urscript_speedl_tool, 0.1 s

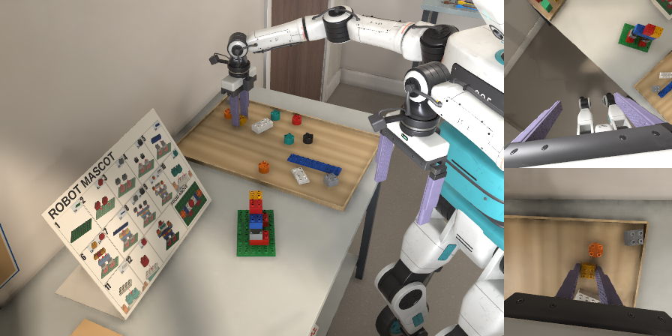R -42 980 1476, 0 100 0, 55 0 84, 38. L 297 724 811, 0 100 0, -42 0 91, 128. Base. Camera 1001, 0 63 78, 100 0 0

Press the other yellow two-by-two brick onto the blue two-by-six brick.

speedl(in_tool([0.000, 0.000, 0.000, 0.00, 0.00, 0.00]), a=5) # right
rq_move(255) # right
speedl(in_tool([0.000, 0.000, 0.000, 0.00, 0.00, 0.00]), a=5) # left
rq_move(0) # left
set_base([0.000, 0.000, 0.00])
